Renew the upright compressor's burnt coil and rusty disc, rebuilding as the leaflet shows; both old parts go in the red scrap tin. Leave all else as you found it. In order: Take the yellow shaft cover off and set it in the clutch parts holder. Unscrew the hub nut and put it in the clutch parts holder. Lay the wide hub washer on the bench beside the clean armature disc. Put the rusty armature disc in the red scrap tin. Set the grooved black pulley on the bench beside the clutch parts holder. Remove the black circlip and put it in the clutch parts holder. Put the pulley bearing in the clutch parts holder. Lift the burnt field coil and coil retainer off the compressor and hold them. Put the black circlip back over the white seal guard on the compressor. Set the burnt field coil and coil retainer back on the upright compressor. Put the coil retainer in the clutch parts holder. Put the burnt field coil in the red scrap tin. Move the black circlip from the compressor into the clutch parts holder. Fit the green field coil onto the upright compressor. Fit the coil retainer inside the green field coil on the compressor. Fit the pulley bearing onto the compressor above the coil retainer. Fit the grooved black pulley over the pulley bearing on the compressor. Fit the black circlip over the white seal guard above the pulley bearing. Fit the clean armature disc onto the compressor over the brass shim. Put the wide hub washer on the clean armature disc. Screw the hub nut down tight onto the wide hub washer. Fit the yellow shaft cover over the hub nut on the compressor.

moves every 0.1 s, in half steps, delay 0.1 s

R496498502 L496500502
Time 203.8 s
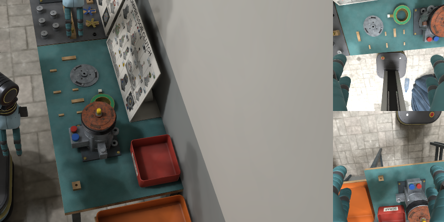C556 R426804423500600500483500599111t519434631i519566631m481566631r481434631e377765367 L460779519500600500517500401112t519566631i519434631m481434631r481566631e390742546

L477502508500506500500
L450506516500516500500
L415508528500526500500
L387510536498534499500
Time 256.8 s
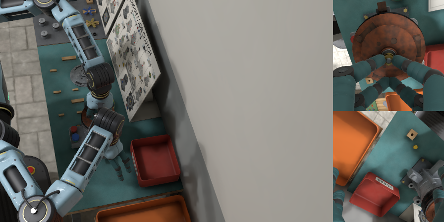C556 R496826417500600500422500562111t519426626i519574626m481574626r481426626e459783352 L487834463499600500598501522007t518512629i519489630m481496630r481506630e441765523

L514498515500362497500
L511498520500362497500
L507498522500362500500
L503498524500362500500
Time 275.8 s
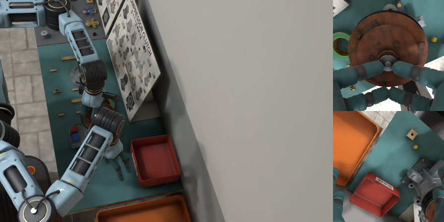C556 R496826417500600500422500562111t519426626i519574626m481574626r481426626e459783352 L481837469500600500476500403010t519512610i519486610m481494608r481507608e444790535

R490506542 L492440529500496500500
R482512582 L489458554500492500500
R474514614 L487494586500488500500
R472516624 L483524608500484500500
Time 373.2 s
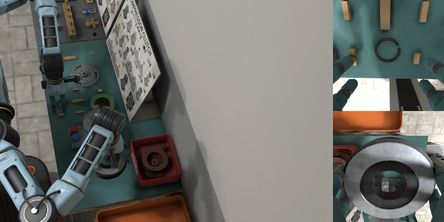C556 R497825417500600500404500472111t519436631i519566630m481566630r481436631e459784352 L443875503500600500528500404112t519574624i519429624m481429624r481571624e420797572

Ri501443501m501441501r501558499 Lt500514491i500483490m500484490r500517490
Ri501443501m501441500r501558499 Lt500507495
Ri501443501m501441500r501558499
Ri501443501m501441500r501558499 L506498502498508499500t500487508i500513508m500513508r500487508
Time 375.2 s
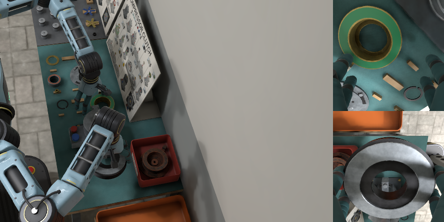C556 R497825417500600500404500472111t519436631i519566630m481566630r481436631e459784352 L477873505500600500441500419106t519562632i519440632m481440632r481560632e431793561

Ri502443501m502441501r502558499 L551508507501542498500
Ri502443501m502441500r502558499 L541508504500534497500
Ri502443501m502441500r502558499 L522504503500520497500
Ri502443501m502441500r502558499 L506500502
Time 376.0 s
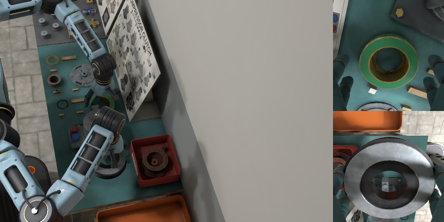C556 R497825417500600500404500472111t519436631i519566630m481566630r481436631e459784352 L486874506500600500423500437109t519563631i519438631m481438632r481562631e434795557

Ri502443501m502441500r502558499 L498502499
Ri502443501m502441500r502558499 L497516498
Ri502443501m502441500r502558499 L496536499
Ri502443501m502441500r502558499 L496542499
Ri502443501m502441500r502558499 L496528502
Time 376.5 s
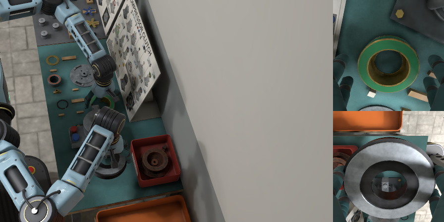C556 R497825417500600500404500472111t519436631i519566630m481566630r481436631e459784352 L486877506500600500423500437109t519563631i519438631m481438632r481562631e434796556

Ri502443501m502441500r502558499 L496512502
Ri502443501m502441500r502558499
Ri502443501m502441500r502558499
Ri502443501m502441500r502558499
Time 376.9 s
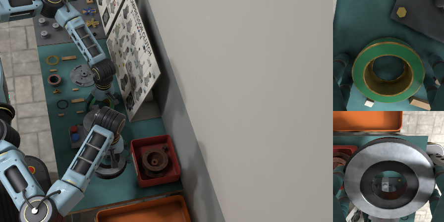C556 R497825417500600500404500472111t519436631i519566630m481566630r481436631e459784352 L486881506500600500423500437109t519563631i519438631m481438632r481562631e434798555

Ri502443501m502441500r502558499 Lt500488500i500511500m500511500r500489500
Ri502443501m502441500r502558499
Ri502443501m502441500r502558499 Lt500489499i500511499m500510499r500489499
Ri502443501m502441500r502558499 Lt500489499i500510499m500509499r500490499
Ri502443501m502441500r502558499 Lt500488500i500511500m500510500r500489500
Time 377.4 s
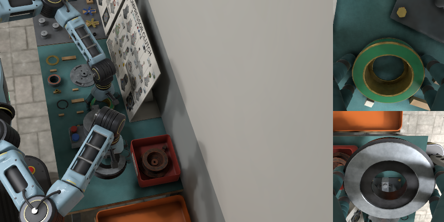C556 R497825417500600500404500472111t519436631i519566630m481566630r481436631e459784352 L486881506500600500423500437085t519550631i519449631m481448632r481551631e434798555

Ri502443501m502441500r502558499 Lt500499500i500501500m500500499r500499500
Ri502443501m502441500r502558499 Lt500486500i500522500m500521500r500480500
Ri502443501m502441500r502558499 Lt500472498i500543494m500542495r500459494
Ri502443501m502441500r502558499 Lt500461493i500557484m500557485r500444484
Ri502443501m502441500r502558499
Ri502443501m502441500r502558499 Lt499462493
Ri502443501m502441500r502558499
Ri502443501m502441500r502558499
Ri502443501m502441500r502558499
Ri502443501m502441500r502558499
Ri502443501m502441500r502558499
Ri502443501m502441500r502558499 L499494502
Ri502443501m502441500r502558499 L499486502
Ri502443501m502441500r502558499 L499472502
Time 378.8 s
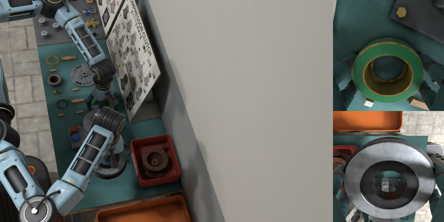C556 R497825417500600500404500472111t519436631i519566630m481566630r481436631e459784352 L486881506500600500423500437078t520547631i519452631m481452631r481547631e434798555

Ri502443501m502441500r502558499 L496450502
Ri502443501m502441500r502558499 L494428501
Ri502443501m502441500r502558499 L496406499
Ri502443501m502441500r502558499 L495390497
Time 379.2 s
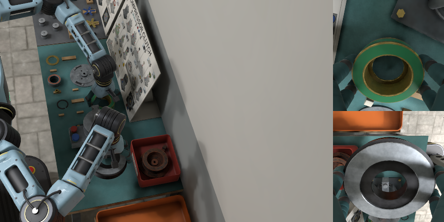C556 R497825417500600500404500472111t519436631i519566630m481566630r481436631e459784352 L487874506500600500423500437078t520546631i519452631m481452631r481547631e434795557

Ri502443501m502441500r502558499 L497382498
Ri502443501m502441500r502558499 L496376495
Ri502443501m502441500r502558499 L497372491e498438496
Ri502443501m502441500r502558499 L496368485
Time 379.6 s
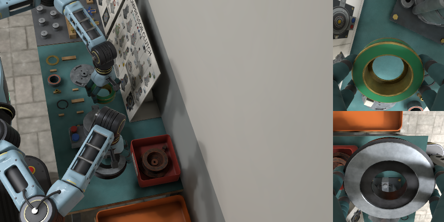C556 R497825417500600500404500472111t519436631i519566630m481566630r481436631e459784352 L486853505500600500423500437078t519546631i519452631m481452631r481547631e432783559

Ri502443501m502441500r502558499 L494370477
Ri502444501m502441500r502558499 L494376464500498500500
Ri502444501m502441500r502558499 L494384449
Ri502444501m502441500r502558499 L494396432500496500500
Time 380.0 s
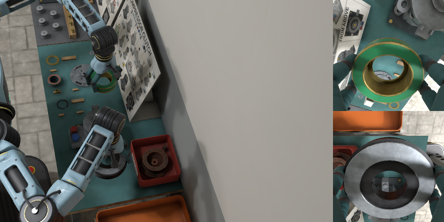C556 R497825417500600500404500472111t519436631i519566630m481566630r481436631e459784352 L486834501500600500423500436078t519546631i519452631m481452631r481547631e433776557

Ri502444501m502441500r502558499 L493408415500496500500
Ri502444501m502441500r502558499 L493426402500496500500
Ri502444501m502441500r502558499 L492444397500496500500
Ri502444501m502441500r502558499 L491470401500496500500
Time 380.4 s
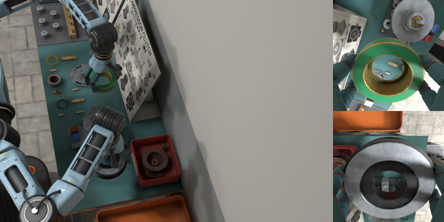C556 R497825417500600500404500472111t519436631i519566630m481566630r481436631e459784352 L486816485500600500425500434078t519546631i519452631m481452631r481547631e438767542

Ri502444501m502441500r502558499 L492498414498496499500
Ri502444501m502441500r502558499 L492528434498496499500
Ri502444501m502441500r502558499 L493554454
Ri502444501m502441500r502558499 L494572474
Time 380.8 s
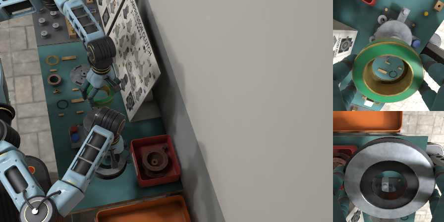C556 R497825417500600500404500472111t519436631i519566630m481566630r481436631e459783352 L486816471500600500426500433078t519546631i519452631m481452631r481547631e441768533

Ri502444501m502441500r502558499 L495580489
Ri502444501m502441500r502558499 L494576498i501556483m501555484r501446483
Ri502444501m502441500r502558499 L496564502i501556483m501555484r501446483
Ri502444501m502441500r502557499 L495546504i501556484m501555485r501446484e505516496
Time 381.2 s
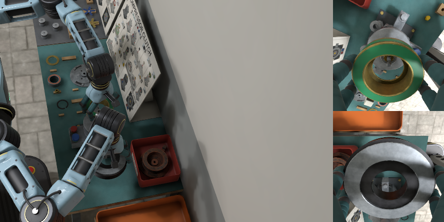C556 R497825417500600500404500472111t519436631i519566630m481566630r481436631e459783352 L486832468500600500427500432078t519546631i519452631m481452631r481547631e443775532

Ri502444501m502441500r502557499 L496528502i501556484m501555485r501446484
Ri502444501m502441500r502557499 L494512501i501556483m501555484r501446483
Ri502444501m502441500r502557499 Li501556483m501555484r501446483
Ri502444501m502441500r502557499 Li501556483m501555484r501446483
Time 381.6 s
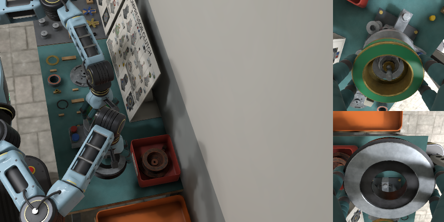C556 R497825417500600500404500472111t519436631i519566630m481566630r481436631e459784352 L486838467500600500427500432078t519546631i519452631m481452631r481547631e443776532

Ri502444501m502441500r502557499 Li501556483m501555484r501446483
Ri502444501m502441500r502557499 Li501556483m501555484r501446483
Ri502444501m502441500r502557499 Li501556483m502555484r501446483
Ri502444501m502441500r502557499 Li502556483m502555484r502446483
Ri502444501m502441500r503557499 L495494504i502556483m502555484r502446483
Ri503444501m502441500r503557499 Li502556483m502555484r502446483
Ri503444501m503441500r503557499 Li502556483m502555484r502446483
Ri503444501m503441500r503557499 Li502556483m502555484r502446483
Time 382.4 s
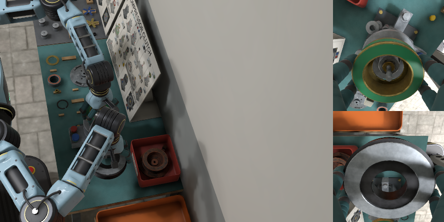C556 R497825417500600500404500472111t519436631i519566630m481566630r481436631e459784352 L486838468500600500427500432078t519546631i519452631m481452631r481547631e443776532

Ri503444501m503441500r503557499 L494494501i502556483m502555484r502446483
Ri503444501m503441500r503557499 Li502556483m502555484r502446483
Ri503444501m503441500r503557499 Li502556483m502555484r502446483
Ri503444501m503441500r503557499 Li502556483m502555484r502446483
Ri503444501m503441500r503557499 L494496501i502556483m502555484r502446483
Ri503444501m503441500r503557499 L493500500500498500500i502556483m502555484r502446483
Ri503444501m503441500r503557499 L493512500500500500500i502556483m502555484r502446483
Ri503444501m503441500r503557499 L494524501500502500500i502556483m502555484r502446483
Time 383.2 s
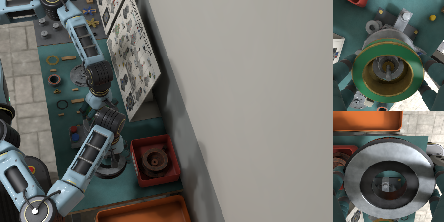C556 R497825417500600500404500472111t519436631i519566630m481566630r481436631e459784352 L486838468500600500427500432078t519546631i519452631m481452631r481547631e443776532

Rt498539503i503444501m503441500r503557499 L496532502500504500500i502556483m502555484r502446483
Ri503444501m503441500r503557499 L499532502500504500500i502556483m502555484r502446483
Ri503444501m503441500r503557499 L499522502i502556483m502555484r502446483
Ri503444502m503441501r503557500 L496512502i502556483m502555484r502446483
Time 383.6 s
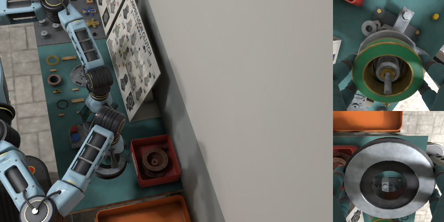C556 R497825417500600500404500472111t518436631i519566630m481566630r481436631e459784352 L486844467499600500426500433078t519546631i519452631m481452631r481547631e444779531

Rt499538504i503444502m503441501r503557500 L493502503500496497500i502556483m502555484r502446483
Ri503444502m503441501r503557500 L492498504500492497500i502556483m502555484r502446483
Ri503444502m503441501r503557500 L493498503498492499500i502556484m502556485r502446484
Ri503444502m503441501r503557500 L494498501500494500500i502556483m502555484r502446483
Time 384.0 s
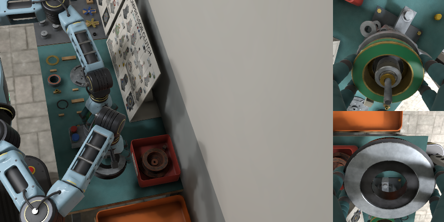C556 R497825417500600500404500472111t518437631i519567630m481567630r481436631e459784352 L485846468500600500427500432078t519546631i519452631m481452631r481547631e444780532

Ri503444502m503441501r503557500 L493496500500500500500i502556484m502556485r502446484
Ri503444502m503441501r503557500 L494496498500506500500i502556484m502556485r502446484
Ri503444502m503441501r503557500 Li502556484m502556485r502446484
Ri503444502m502441501r503557500 L496494499500502500500i502556483m502556484r502446483
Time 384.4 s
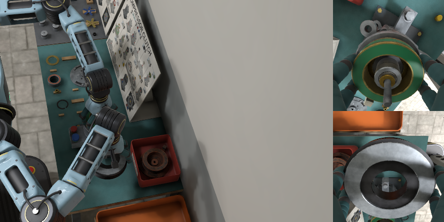C556 R497825417500600500404500472111t518437631i519567630m481567630r481436631e459784352 L485846467500600500426500432078t519546631i519452631m481452631r481546631e444780532

Ri502444502m502441501r503557500 L497494500500494500500i502556483m502556484r502446483
Ri502444502m502441501r502557500 L498494503500492500500i502556483m502556484r502446483
Ri502444502m502441501r502557500 L496496502i502556483m503556484r502446483
Ri502444502m502441501r502556500 L493498503500502500500i503556484m503556485r503446484
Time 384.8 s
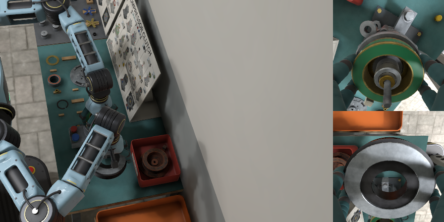C556 R497825417500600500404500472111t518437631i519567630m481567630r481436631e459784352 L486846467500600500428500431078t519546631i519452631m481452631r481546631e444780531

Ri502444502m502441501r502556500 L493500503i503555484m503556485r503446484
Ri502444502m502441501r502556500 L493500503i503556484m503556485r503446484
Ri502444502m502441501r502556500 Li503556483m503556484r503446483
Ri502444502m502441501r502556500 Li503556483m503556484r503446483
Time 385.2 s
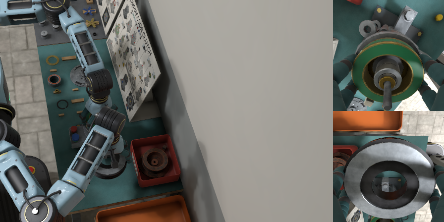C556 R497825417500600500404500472111t518437631i519567630m481567630r481436631e459784352 L485847467500600500427500431078t519546631i519452631m481452631r481546631e444780531

Ri502444502m502441501r502556500 Li503556484m503556485r503446484
Ri502444502m502441501r502556500 Li503555484m503556485r503446484
Ri502444502m502441501r502556500 Li503555484m503556485r503446484
Ri502444502m502441501r502556500 L494500501t499471496i502544491m502544492r502458491
Ri502444502m502441501r502556500 Lt499490500i501515500m501515500r501485500
Ri502444502m502441501r502556500 Lt500501500i500499500m500499500r500501500
Ri502444502m502441501r502556500 Lt500503500i500497500m500497500r500503500
Ri502444502m502441501r502556500 L496498502t500505500i500496500m500496500r500505500
Ri502444502m502441501r502556500 L496480502t500515500i500487500m500487500r500515500
Ri502444502m502441501r502556500 L496462502t499514500i500486500m500486500r500513500
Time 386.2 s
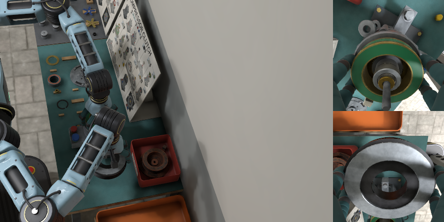C556 R497825417500600500404500472111t518437631i519567630m481567630r481436631e459784352 L485847467500600500427500431086t519550630i519448631m481448631r481549631e444781531

Ri502444502m502441501r502556500 L496446502t499508500i500493500m500493500r500508500
Rt499539504i502444502m502441501r502556500 L496446502i500499500m500500499
Ri502444502m502441501r502556500 L496460502i500503500m500503500
Ri502444502m502441501r502556500
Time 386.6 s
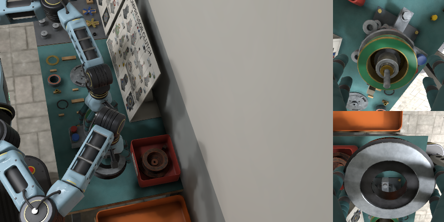C556 R497825417500600500404500472111t518437631i519567630m481567630r481436631e459784352 L485840467500600500427500431109t519562631i519437631m481437631r481561631e443777532

Ri502444502m502441501r502556500
Ri502444502m502441501r502556500
Ri502444502m502441501r502556500
Ri502444502m502441501r502556500
Ri502444502m502441501r502556500 Li500499500r500501500
Ri502444502m502441501r502556500 Lt500502501i500497500m500498500r500502500
Ri502444502m502441501r502556500 Lt500504501i500496500m500496500r500504500
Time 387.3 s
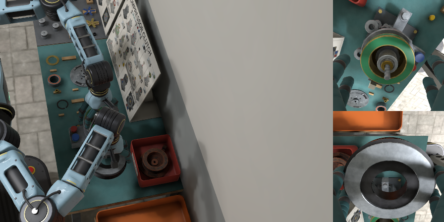C556 R497825417500600500404500472111t518437631i519567630m481567630r481436631e459784352 L485837467499600500427500431107t519562631i519439631m481439631r481561631e443776532

Ri502444502m502441501r502556500 Lt500504500i500496500m500495500r500504500
Ri502444502m502440501r502556500 Li500497500
Ri502444502m502440501r502556500
Ri502444502m502440501r502556500
Ri502444502m502440501r502556500
Ri502444502m502440501r502556500 L494498505t500494500i500506500m500506500r500494500
Ri502444502m502440501r502556500 L479500530498490499500t500487500i500512500m500512500r500488500
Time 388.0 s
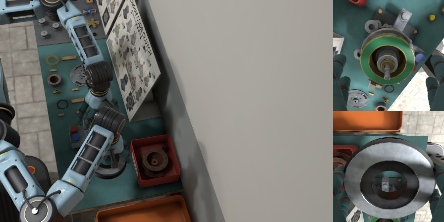C556 R497825417500600500404500472111t518437631i519567630m481567630r481436631e459784352 L485837468499600500427500431112t519565631i519435631m481435631r481565631e443776532

Ri502444502m502440501r502556500 L466504556498482499500t500488500i500512500m500512500
Ri502444502m502440501r502556500 L453508577500474500500t500488500i500511500m500511500r500490500
Ri502444502m502440501r502556500 L450514582500472500500t500488499i500511500m500511500r500490500
Ri502444502m502440501r502556500 L450520582502472501500t500488494i500511498m500511498r500489499
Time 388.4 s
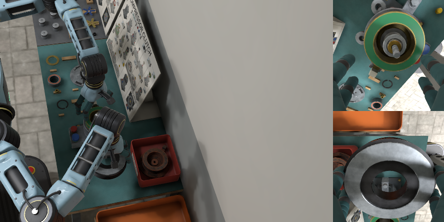C556 R497825417500600500404500472111t518437631i519567630m481567630r481436631e459784352 L479839478500600499437500422084t519549631i519449631m481448631r481552632e439775544

Ri502444502m502440501r502556500 L451528578502474501500t500487487i500511493m500511493r500490495
Ri502444502m502440501r502556500 L452532576502474501500t500484483i500513486m500513487r500489488
Ri502444502m502440501r502556500 L453538577502474501500i500516483m500516483r500484482e460502565
Ri502444502m502440501r502556500 L453540577500474500500t500495494r500486485e458504561
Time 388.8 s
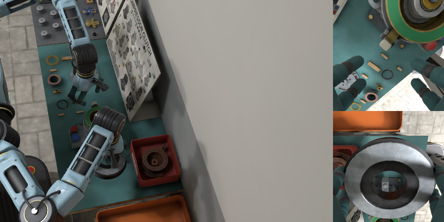C556 R497825417500600500404500472111t518437631i519567630m481567630r481436631e459784352 L472844490501600500448500414054t519532617i519462623m481462624r481540625e434776554

Ri502444502m502440501r502556500 L453540577500474500500t500498497i500505494m500505494r500495493e454512563
Ri502444502m502440501r502555500 L452540576499474502500t500500499m500501498r500498497e452516559
Ri502444502m502440501r502555500 L452540576500474503500t500496498i500504499m500504499r500497500
Ri502444502m502440501r502555500 L453540574502476501500t500499500i500500499m500500499r500499500
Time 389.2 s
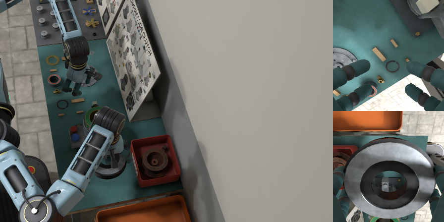C556 R497825417500600500404500472111t518437631i519567630m481567630r481436631e459783352 L464851503501600499463500407042t519528612i519470614m481470614r481530614e426777566

Ri502444502m502440501r502555500 L453540574502476501500t500496498i500506497m500506497r500494497
Ri502444502m502440501r502555500 L455540576500476500500t500501501i500500499m500500499r500499498
Ri502444502m502440501r502555500 L455540576500474500500t500502500r500500498
Ri502444502m502440501r502555500 L453540574502474501500i500498500m500498500
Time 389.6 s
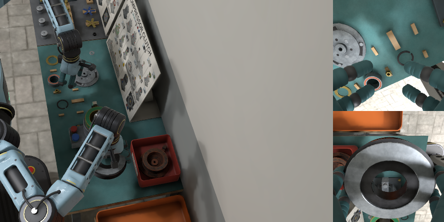C556 R497825417500600500404500472111t518437631i519567630m481567630r481436631e459784352 L456858516500600499477500403036t519526612i519474612m481474612r481526613e415780575

Ri502444502m501440501r502555500 L453540574502474501500
Ri501444502m501440501r502555500 L453542574502474501500
Ri501444502m501440501r501555500 L455542576500476500500
Ri501444501m501440500r501555500 L455540576500476500500
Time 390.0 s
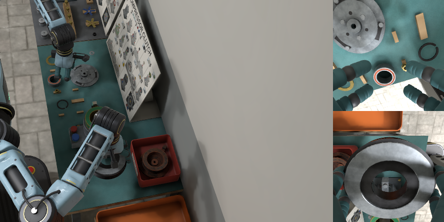C556 R497825417500600500404500472111t518437631i519567630m481567630r481436631e459784352 L448866529500600500493500400040t519528612i519472612m481472612r481528612e402785583

Ri501444501m501440500r501555500 L455540576500476500500e423512519
Ri501444501m501440500r501555500 L453540574502474501500e426512515
Ri501444501m501440500r501555500e503498502 L454542573502474501500e424520511
Ri501444501m501440500r501555500 L454542573503474500500e423528505
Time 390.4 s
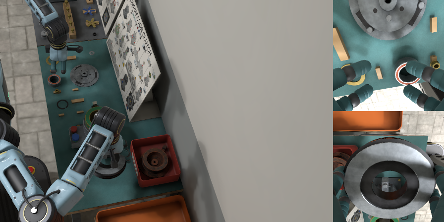C556 R497825417500600500404500472111t518437631i519567630m481567630r481436631e459783352 L440873542500600499508499400040t519528612i519472612m481472612r481528612e387788587

Ri501444501m501440500r501555500 L454544573503476500500
Ri501444501m501440500r501555500 L457546572501476498500
Ri501444501m501440500r501555500 L459546566500478500500
Ri501444501m501440500r501555500 L471532545500484500500
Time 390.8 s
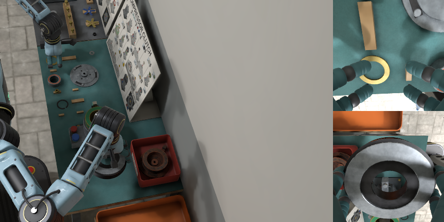C556 R497825417500600500404500472111t518437631i519567630m481567630r481436631e459784352 L432882556500600499525499403040t519528612i519472612m481472612r481528612e371792587

Ri501444501m501440500r501555500 L484516523
Ri501444501m501440500r501555500
Ri501444501m501440500r501555500
Ri501444501m501440500r501555500
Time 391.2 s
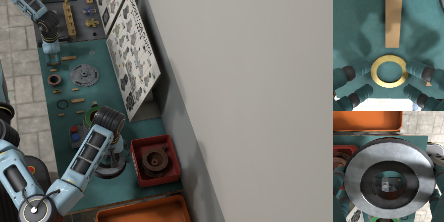C556 R497825417500600500404500472111t518437631i519567630m481567630r481436631e459784352 L430884559500600500528500404040t519528612i519472612m481472612r481528612e368793587

Ri501444501m501440500r501555500
Ri501444501m501440500r501555500 L497498500
Ri501444501m501440500r501555500 L497504500t500497497i500503497m500503497r500497497
Ri501444501m501440500r501555500 L498516499
Ri501444501m501440500r501555500 L500520497t500497498
Ri501444501m501440500r501555500 Lt500496500i500503499m500503499r500496499
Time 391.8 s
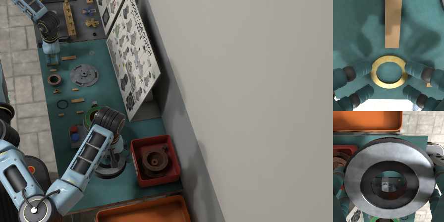C556 R497825417500600500404500472111t518437631i519567630m481567630r481436631e459784352 L430885559500600500528500404036t519526610i519474611m481474611r481526610e369793587

Lt500499500i500504499m500504499r500496499
Lt500501500i500505500m500505500r500495500
Lt500499499i500500499m500500499r500499499
L497502500t500496498i500503498m500503498r500496498
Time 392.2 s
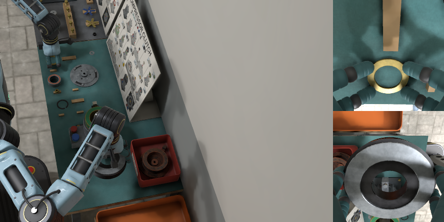C556 R497825417500600500404500472111t518437631i519567630m481567630r481436631e459784352 L431887559500600500528500404032t519524610i519476610m481476610r481524610e370793587

Lt500494497i500507496m500507496r500492496
Lt500493496i500509495m500509495r500490495
hold
hold
hold
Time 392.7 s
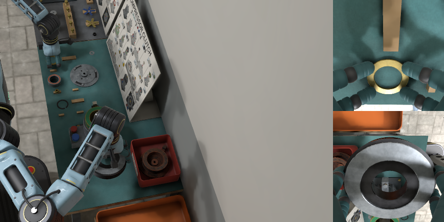C556 R497825417500600500404500472111t518437631i519567630m481567630r481436631e459784352 L430887559500600500528500404030t519523609i519476609m481476609r481522609e370793587

hold
L497498500
hold
L497482500
L497454500
L499428494
R496492499 L505414486500502500500
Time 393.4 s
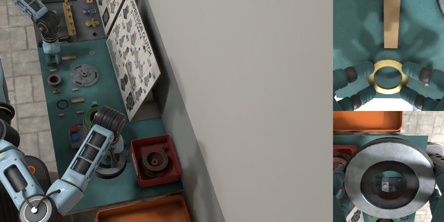C556 R497825417500600500404500472111t518437631i519567630m481567630r481436631e459784352 L431882559500600500528500404030t519523609i519476609m481476609r481522609e369793587

L517414465500506500500
L532420444502510501500
L545428422500512503500
L552436407499514502500
